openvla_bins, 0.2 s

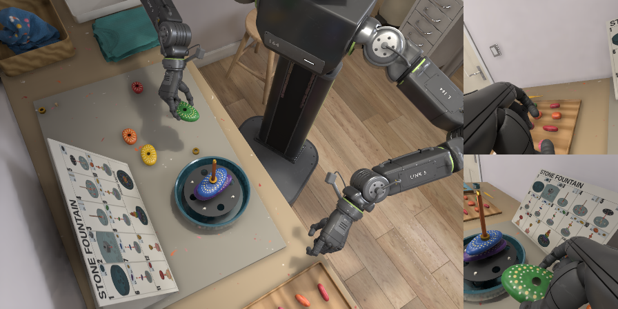R -134 -127 1041, 35 67 66, -56 71 -42, 30, tips 13 12 105, 13 70 106, 5 38 53, -9 36 47, -18 35 43. L 185 215 896, -56 51 65, 28 -63 73, 20, tips 14 -17 91, 14 -62 91, 5 -36 62, -8 -34 55, -18 -33 50. Base. Camera 1068, 7 -47 -88

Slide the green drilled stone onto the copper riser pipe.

147 149 95 128 128 126 46 128 128 128 128 128 128 128 128 128 128 128 128 128 128 128 128 128 128 128 128 128 65 128 128 128 128 128 128 128 128 128 128 128 128 128 128 128 128 128 128
